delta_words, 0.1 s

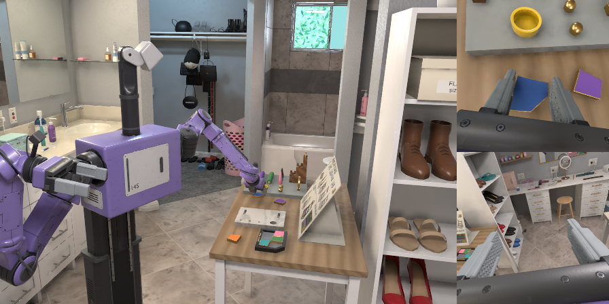R -314 327 856, 98 18 -7, -8 2 -100, 94. L 172 756 1866, 31 73 61, 89 0 -45, 50. Base. Camera 809, 0 28 96, 100 -1 0

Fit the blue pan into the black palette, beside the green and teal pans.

R right 0 L right 3 up 41 near 45 ccw 1 close 7 B500500500
